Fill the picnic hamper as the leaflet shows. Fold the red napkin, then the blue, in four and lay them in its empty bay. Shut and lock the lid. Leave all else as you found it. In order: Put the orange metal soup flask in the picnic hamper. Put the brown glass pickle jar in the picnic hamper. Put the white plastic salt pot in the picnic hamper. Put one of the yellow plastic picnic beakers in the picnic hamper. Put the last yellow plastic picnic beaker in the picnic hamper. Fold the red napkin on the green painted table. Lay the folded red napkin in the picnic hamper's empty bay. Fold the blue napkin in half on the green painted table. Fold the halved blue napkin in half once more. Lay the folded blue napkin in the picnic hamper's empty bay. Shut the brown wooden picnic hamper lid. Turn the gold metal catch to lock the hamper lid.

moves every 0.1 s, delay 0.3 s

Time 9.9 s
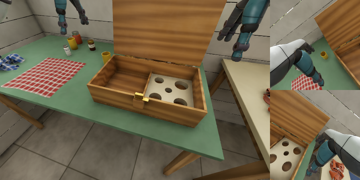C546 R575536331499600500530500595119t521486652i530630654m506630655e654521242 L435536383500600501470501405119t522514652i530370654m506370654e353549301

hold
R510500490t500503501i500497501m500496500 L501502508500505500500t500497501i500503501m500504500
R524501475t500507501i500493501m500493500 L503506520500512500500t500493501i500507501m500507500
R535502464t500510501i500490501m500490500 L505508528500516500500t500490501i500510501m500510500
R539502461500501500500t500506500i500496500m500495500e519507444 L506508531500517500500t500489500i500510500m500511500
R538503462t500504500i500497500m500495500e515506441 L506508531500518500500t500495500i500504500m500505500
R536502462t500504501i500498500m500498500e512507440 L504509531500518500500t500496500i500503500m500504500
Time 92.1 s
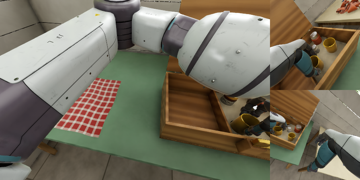C546 R662540241500600500534500594100t521498654i530618654m506618654e639540118 L603588294500600500441500419050t522479653i530408654m506408655e490522335

R457494531e520494532 L499496499t500501500i500499500
R456498532500499500500e519491534 L499492498m500499500
R456500532e520492537 L498481498t500503500i499497500m500497500e500487498
R456500532500498500500 L495471499t500506500i499493500m500492500e495482499
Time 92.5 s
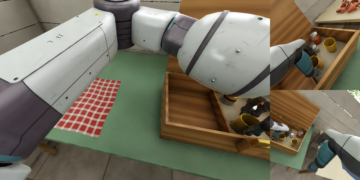C546 R650528249500600501533499595100t521498654i530618654m506618654e647537129 L603588294500600500441500419054t522481654i531407655m506407655e490522335

R456500532 L480473507500499500500t500508500i499490500m500490499
R456500532 L463482517500498500500t500509500i500489500m500489499e463490511
R455500533 L453489523t500509500i500489500m500490500e450492514
R455500533500499500500 L451492524499498500500t500510500i500489500m500490500e447495513
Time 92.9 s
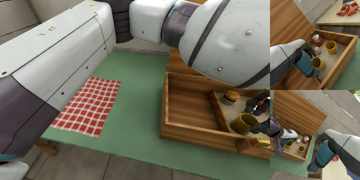C546 R631528263500600500531500595100t521498654i530618654m506618654e655534145 L601579293500600500441500419063t522485654i530402655m506401655e488517335

R456500532500498500500 L451493524499498501500t500511500i500489500m500490500e446497511
R457500531 L451493523500498501500t500507500m500492500e445499509
R457500532 L451493523500498501500e442497505
R456500532500499500500 L450494523500498501500e443499502
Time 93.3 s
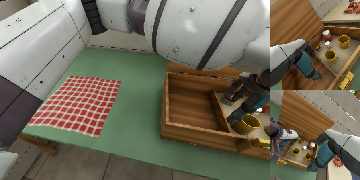C546 R613527277501600500530500595100t521498654i530618654m506618654e663529167 L581574302501600500444500417089t522497654i530387655m506388655e469513340

R455500532 L450493524500498501500e442499499
R455500532500499500500 L450493524500498501500e440500496
R456500532500499500500 L451493523e439501493
R457501532500498500500 L451494523499498501500e439503490
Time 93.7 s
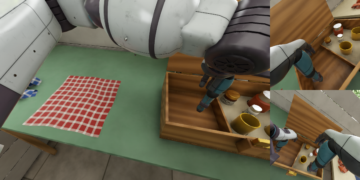C546 R594527291500600500529500596100t521498654i530618654m506618654e665525196 L560571312501600500446501416100t521502654i530382655m506382655e444513342

R456499532 L451492524e438503486
R456500532e478487558 L451493523500498500500e440504483
R456501531501499500500e477479548 L451493523500498500500e441507479
R457503531e476478543 L451492523500498500500e443505475
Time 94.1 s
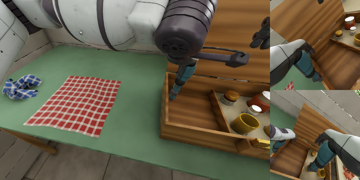C546 R578528303500600500527500596100t521498654i530618654m506618654e661520224 L541569321500600500448500415100t521502654i530382655m506382655e418514339

R458510529501499500500e474488544 L451493523500498501500
R461518528e475498542 L451493523500498501500
R471528522500499501500e484507529 L451494524500498500500
R481534515 L451493524500498500500
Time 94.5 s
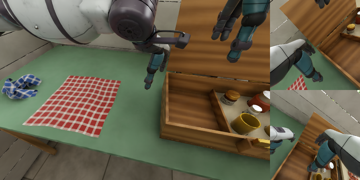C546 R557528318500600500526500597100t521498654i530618654m506618654e651512247 L518565333501600500451501413100t521502654i530382655m506382655e392516331

R490537507 L451492522500498500500
R495539503 L452493522500498500500
R498540501501500500500 L452493523500498501500e464508466
R500538501 L454494523500498501500e470505468
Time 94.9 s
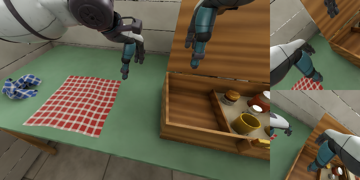C546 R545541327500600499525501597100t521498654i530618654m506618654e643514260 L496562343500600500453500412100t521502654i530382655m506382655e370520317

R500524500 L471496514
L490498505500499500500
hold
hold
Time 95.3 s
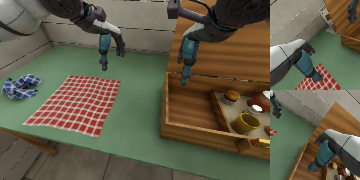C546 R544557328500600500525500597100t521498654i530618654m506618654e643523262 L477559352500600500455500410100t521502654i530382655m506382655e354524302

hold
hold
R500500500 B498501501
B494505503
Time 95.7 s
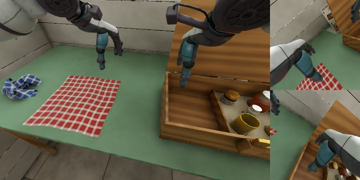C546 R544557327500600500525500597100t521498654i530618654m506618654e643524262 L476559352500600500456500410100t521502654i530382655m506382655e353524301

B487511505
R498499499 B480517508
B474522510
B468526513
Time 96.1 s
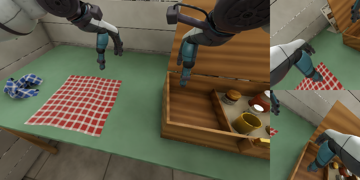C546 R544558327500600500525500597100t521498654i530618654m506618654e643524262 L476559352500600500456500410100t521502654i530382655m506382655e353524301

B464530515
B460533516
B458535517
B456535517
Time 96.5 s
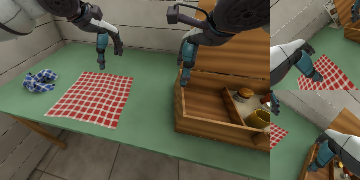C546 R544558327500600500525500597100t521498654i530618654m506618654e646524262 L476559352500600500456500410100t521502654i530382655m506382655e356524303

B456535518
B457535517
B460534516
B463531515
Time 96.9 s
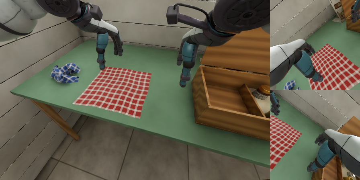C546 R544557327500600500525500597100t521498654i530618654m506618654e647524263 L476559352500600500456500410100t521502654i530382655m506382655e356524303

B467527514
B472523512
B477519509
B484513506
